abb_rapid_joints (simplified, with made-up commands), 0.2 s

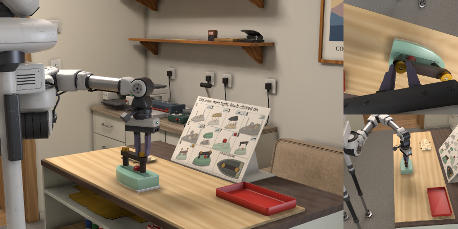R joints -65 103 85 125 76 87 -88, 627 6 139, -1 -1 -100, -47 88 0, 24. Torso joints 653. Base. Camera -355 -1483 580, 59 79 -17, 80 -60 0
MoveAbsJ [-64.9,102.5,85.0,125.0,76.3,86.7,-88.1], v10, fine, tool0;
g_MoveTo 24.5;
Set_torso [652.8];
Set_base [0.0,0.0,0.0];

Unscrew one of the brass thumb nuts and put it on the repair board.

MoveAbsJ [-65.1,105.5,86.5,125.1,75.0,84.1,-115.5], v60, fine, tool0;
g_MoveTo 16.2;
Set_base [-0.2,0.2,0.0];
